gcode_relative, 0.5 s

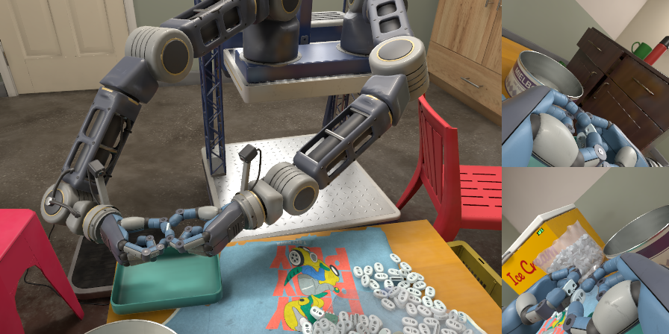R 725 -432 101, 18 98 0, 98 -18 0, 9, tips 14 23 91, 15 53 92, 5 38 53, -9 36 47. L 726 -435 118, -27 -96 -6, -96 27 8, 5, tips 15 -26 91, 15 -50 92, 5 -37 53, -8 -36 47. Camera 1205 -410 520, -83 18 -53, 22 98 -1

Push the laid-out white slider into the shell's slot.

T1 G91 G1 X0.0 Y-0.1 Z0.0 A0.0 B0.0 C0.0 S0.0
T1 M100 (thumb) 0.8 0.8 -1.3
T2 G91 G1 X-0.5 Y0.0 Z-1.7 A0.0 B0.0 C0.0 S0.0
T2 M100 (thumb) 0.4 -1.0 -1.0
